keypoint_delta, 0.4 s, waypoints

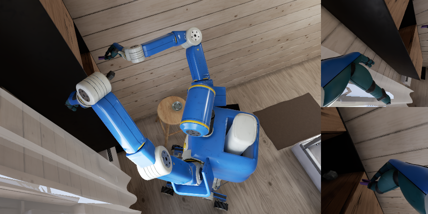R -360 849 780, -83 55 -13, -15 0 99, 0, tips 17 38 124, 16 59 125, 7 45 63. L -317 664 361, 0 100 0, 97 0 -26, 96, tips 15 12 123, 21 -106 124, 4 -106 125. Base. Camera 2152, -7 88 47, 100 8 0

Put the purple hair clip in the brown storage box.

R505499502502502500502502500t500506498i501494498m500500500 B500500500
